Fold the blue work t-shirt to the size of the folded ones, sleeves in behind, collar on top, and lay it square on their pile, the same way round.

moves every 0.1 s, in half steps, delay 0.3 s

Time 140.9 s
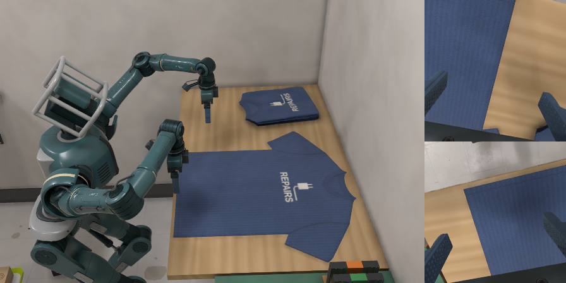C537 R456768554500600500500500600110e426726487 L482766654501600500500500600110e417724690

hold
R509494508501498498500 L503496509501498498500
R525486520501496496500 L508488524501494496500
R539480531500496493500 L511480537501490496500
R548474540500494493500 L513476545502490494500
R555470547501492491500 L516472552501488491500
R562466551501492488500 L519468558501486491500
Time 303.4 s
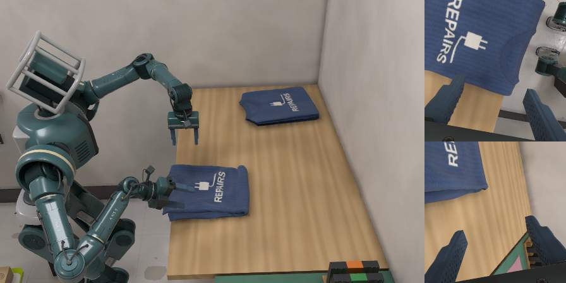C537 R466778542586546522547412501071e382772468 L461762599500600500400500500071e423713664

hold
L497502493496498502500
L494506484491494503500
L489512473485490504500
L485514461478486507500
L480512451472482510500
L474510442467478514500
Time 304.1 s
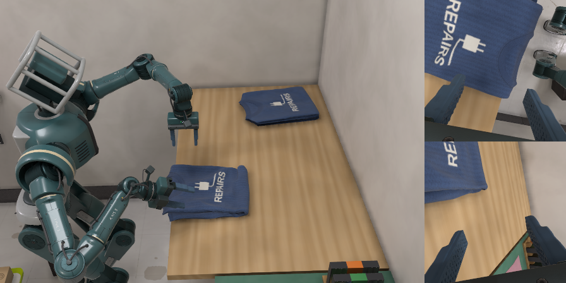C537 R466778543586546522547412501071e382772468 L460762597499600497400499498071e423714664

L472506435462472520500e503524514
L466500429458468527500e503530517
L462490424454464532500
L462476424452458540500
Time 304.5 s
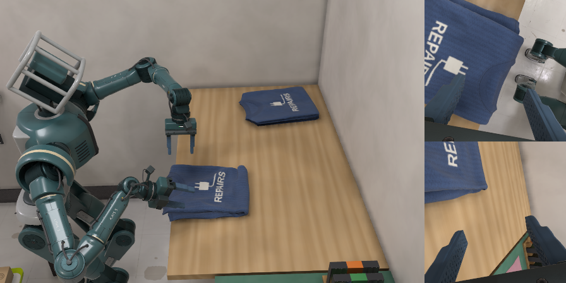C537 R466778543586546522547412501071e382772468 L456765587493597476401490486071e424719666

L465462426449454547500
L471448432448452556500
L477436441448450566500
L488426453447450575500
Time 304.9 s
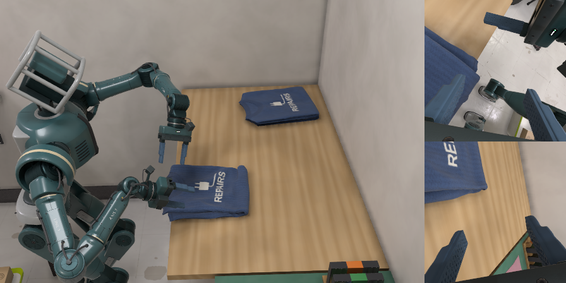C537 R466778543586546522547412501071e382772468 L448763570483580442414459468071e425727670

L502418468446450584500
L519414486446452594500
L533416505446456598500e483564525
L545426526446460601500e478564529
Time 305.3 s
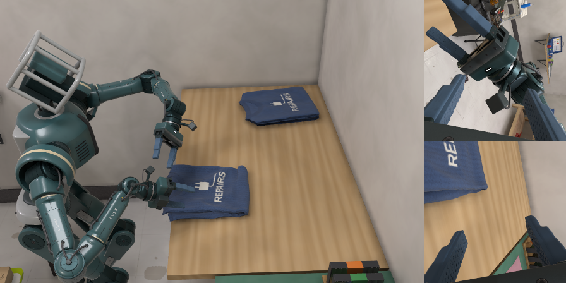C537 R466778543586546522547412501071e382772468 L443749557482540410459414470072e424738675

L557438544446462606500e475562526
L566454559442466608500
L572474572440468607500
L577498583441470605500
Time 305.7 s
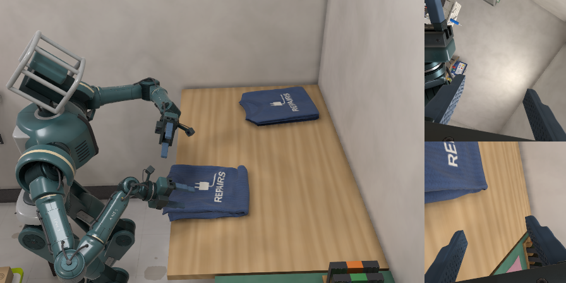C537 R466778543586546522547412501071e382772468 L450731558504493400535407508072e420751681

L571518591441472602500e466546525
L562538595440472597500e464544524
L554556599439470594500e463542523
L541570597441470588500e461538522
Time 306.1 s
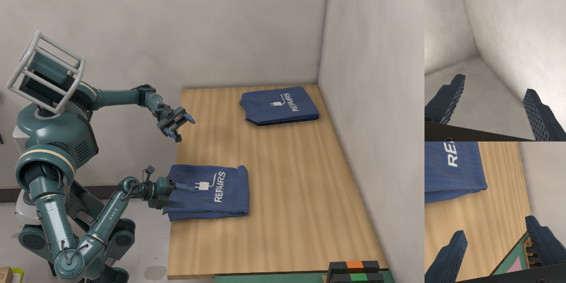C537 R466778543586546522547412501071e382772468 L465725574545469416581474553072e413763687

L527578593444468580500e462532520
L514584589447466575500e463528519
L502586583452466567500e466524518
L492586577456466562500e467524516
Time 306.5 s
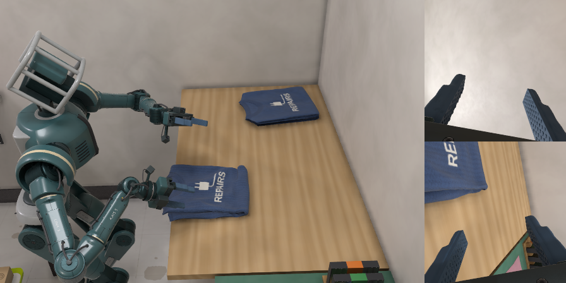C537 R466778543586546522547412501071e382772468 L477736595579481442558554561072e405771693

L482582570460468555500e468518515
L475576563466468547500e471514514
L472568556472470541500e475510512
L470558548477472535500e479508510
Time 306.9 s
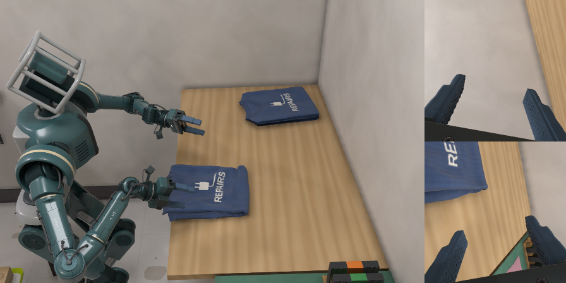C537 R466778543586546522547412501071e382772468 L477755614594510466505592540071e397777697

L472548539481476528500
L474538531486480524500
L479532524489484519500
L486520517492488512500
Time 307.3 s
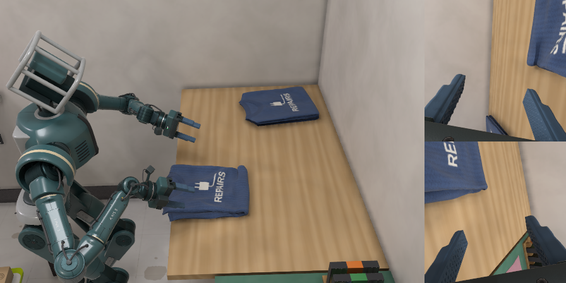C537 R466778543586546522547412501071e382772468 L471771627592534482468594514071e390779700

L491512510496494507500
hold
hold
hold
